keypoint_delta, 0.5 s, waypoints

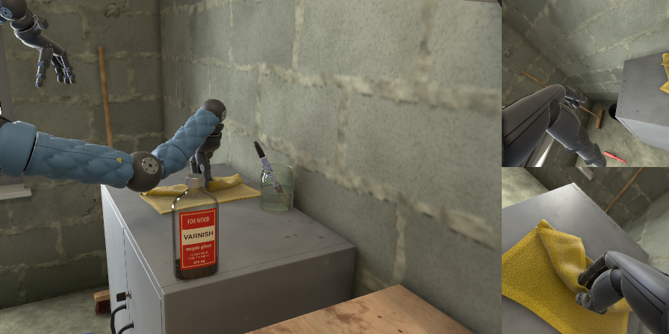R -129 411 1186, 18 94 -30, -47 35 81, 15, tips 17 31 123, 25 62 125, 6 64 124, -14 63 121. L -552 124 1226, 0 100 0, -30 0 -95, 96, tips 17 13 122, 29 -106 123, 6 -107 125, -18 -107 121. Camera 448, 1 29 96, 100 -2 0

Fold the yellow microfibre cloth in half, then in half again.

R500485500502499496497501504t500503499i500504499m500502500r500499500 L500500500500500500500500500
